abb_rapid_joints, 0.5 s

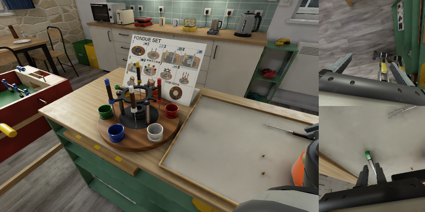R joints 68 99 -144 31 16 83 53, 111 -731 37, 52 26 -82, -45 89 0, 21. L joints 118 78 -95 121 -73 106 -135, 330 330 231, 0 0 -100, 0 -100 0, 110. Torso joints 386. Base. Head -34 37. Camera 112 -49 452, 66 -45 -61, -56 -83 0
T_ROB_R: MoveAbsJ [67.7,99.0,-144.2,30.7,15.8,82.8,53.3], vmax, fine, tool0;
T_ROB_R: g_MoveTo 20.6;
T_ROB_L: MoveAbsJ [117.5,78.5,-94.6,120.9,-73.4,106.1,-135.3], vmax, fine, tool0;
T_ROB_L: g_MoveTo 110.0;
Set_torso [385.5];
Set_base [0.0,0.0,0.0];
Set_head [-34.3,37.3];

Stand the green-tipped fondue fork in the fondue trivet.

T_ROB_R: MoveAbsJ [77.9,99.9,-146.9,32.9,7.9,79.0,55.3], vmax, fine, tool0;
T_ROB_L: MoveAbsJ [114.4,78.8,-91.9,121.3,-74.1,106.1,-135.2], vmax, fine, tool0;
Set_torso [389.3];
